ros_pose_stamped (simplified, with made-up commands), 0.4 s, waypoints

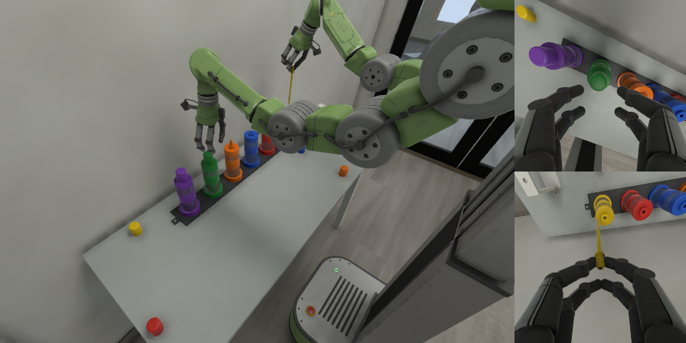R 659 -286 1118, 40 -3 -92, 11 99 1, 5, tips 19 -10 146, 18 11 146, -18 7 144, -18 -4 143. L 637 182 996, 1 4 -100, 39 -92 -3, 47, tips 18 32 147, 18 -32 147, -18 -31 147, -18 31 146. Base. Camera 97 611 1507, 45 -57 -69, -77 -64 2
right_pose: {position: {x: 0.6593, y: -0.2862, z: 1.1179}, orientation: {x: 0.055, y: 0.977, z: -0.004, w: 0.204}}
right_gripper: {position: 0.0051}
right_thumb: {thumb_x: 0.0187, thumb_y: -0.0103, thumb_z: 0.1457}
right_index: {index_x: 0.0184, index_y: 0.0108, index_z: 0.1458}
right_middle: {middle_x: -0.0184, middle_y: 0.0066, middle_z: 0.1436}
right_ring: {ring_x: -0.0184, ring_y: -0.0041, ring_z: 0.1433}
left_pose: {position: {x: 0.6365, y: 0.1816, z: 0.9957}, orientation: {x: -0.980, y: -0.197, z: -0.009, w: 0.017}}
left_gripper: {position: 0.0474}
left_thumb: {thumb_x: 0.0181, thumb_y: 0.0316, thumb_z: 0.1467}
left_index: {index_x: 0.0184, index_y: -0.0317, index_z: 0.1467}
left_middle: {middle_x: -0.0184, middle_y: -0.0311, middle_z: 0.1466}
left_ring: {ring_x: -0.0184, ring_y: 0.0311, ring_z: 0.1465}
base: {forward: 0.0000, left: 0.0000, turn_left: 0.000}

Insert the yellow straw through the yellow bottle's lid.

right_pose: {position: {x: 0.6675, y: -0.2680, z: 1.0998}, orientation: {x: 0.053, y: 0.977, z: 0.006, w: 0.205}}
right_gripper: {position: 0.0000}
right_thumb: {thumb_x: 0.0185, thumb_y: 0.0060, thumb_z: 0.1374}
right_index: {index_x: 0.0204, index_y: -0.0122, index_z: 0.1338}
right_middle: {middle_x: -0.0184, middle_y: -0.0105, middle_z: 0.1346}
right_ring: {ring_x: -0.0184, ring_y: 0.0122, ring_z: 0.1343}
left_pose: {position: {x: 0.6369, y: 0.1820, z: 0.9953}, orientation: {x: -0.980, y: -0.197, z: -0.009, w: 0.018}}
left_gripper: {position: 0.0471}
left_thumb: {thumb_x: 0.0181, thumb_y: 0.0318, thumb_z: 0.1467}
left_index: {index_x: 0.0184, index_y: -0.0311, index_z: 0.1467}
left_middle: {middle_x: -0.0184, middle_y: -0.0308, middle_z: 0.1467}
left_ring: {ring_x: -0.0184, ring_y: 0.0310, ring_z: 0.1470}
base: {forward: 0.0000, left: 0.0001, turn_left: 0.000}
